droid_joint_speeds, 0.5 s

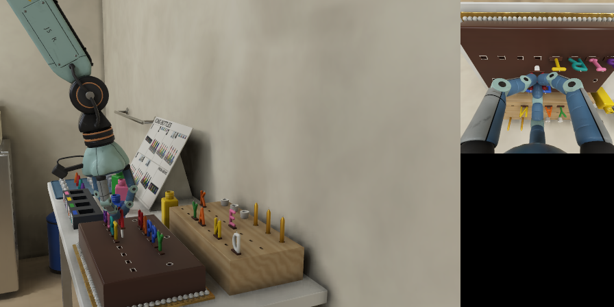R joints 3 5 141 2 18 -65, 343 -13 148, 20 0 -98, 48 87 10, 3, tips 0 -9 146, 8 4 145, -9 6 146. Torso joints 315. Base. Camera 175 -924 433, 42 89 -17, 91 -42 2

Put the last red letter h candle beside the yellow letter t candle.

[-0.01, 0.02, 0.03, -0.01, -0.06, 0.02, 1.00, 0.000, 0.000, 0.000, 0.000, 0.000, 0.000, 0.002, 0.000, -0.002, 0.000, 0.000, 0.000, 0.000]
